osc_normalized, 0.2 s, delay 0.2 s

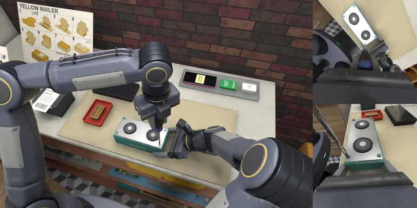R 412 -37 826, -3 81 -58, 100 4 0, 90. L 379 -45 1023, 0 0 -100, 76 -65 0, 29. Base. Camera 69 -184 1542, 56 25 -79, 37 -93 -4

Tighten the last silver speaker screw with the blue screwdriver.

[0.000, 0.000, 0.000, 0.000, 0.000, 0.000, -0.45, 0.002, -0.003, 0.001, -0.006, 0.004, 0.665, 1.00, 0.000, 0.000, 0.000]
